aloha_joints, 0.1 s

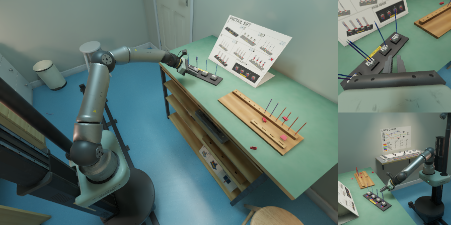R joints -55 56 -43 74 -24 33 84, 741 235 64, 71 -40 -58, -50 -87 -2, 12. Torso joints 377. Base. Camera 224 -435 697, 26 58 -77, 87 -49 -8
[-0.958, 0.971, -0.759, 1.299, -0.424, 0.581, 1.460, 0.10, 0.377, 0.000, 0.000, 0.000]

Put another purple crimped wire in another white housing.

[-0.984, 0.908, -0.818, 1.480, -0.457, 0.454, 1.476, 0.10, 0.377, 0.000, 0.000, 0.000]
